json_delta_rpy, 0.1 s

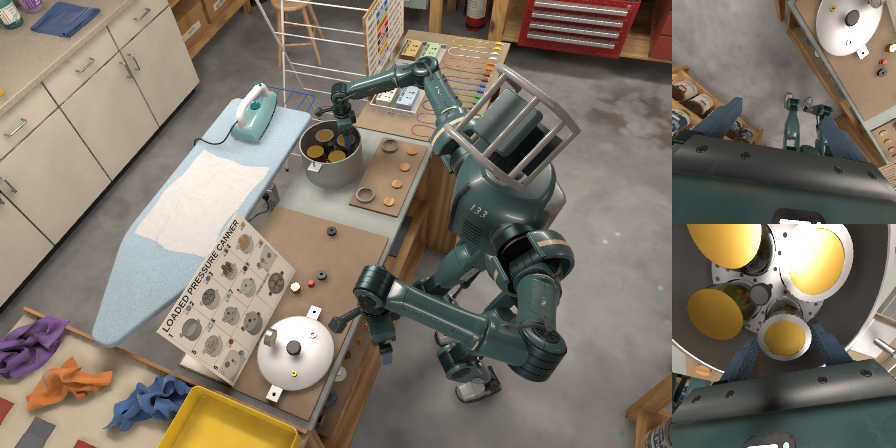R 314 -636 128, 0 -1 -100, -5 -100 1, 76. L 440 288 423, -1 0 -100, 0 -100 0, 110. Base. Camera 527 724 1409, -5 -61 -79, -97 23 -11

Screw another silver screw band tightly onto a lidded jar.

{"right": {"position": {"x": -0.2, "y": 0.2, "z": 2.7}, "grip": 0.77}}
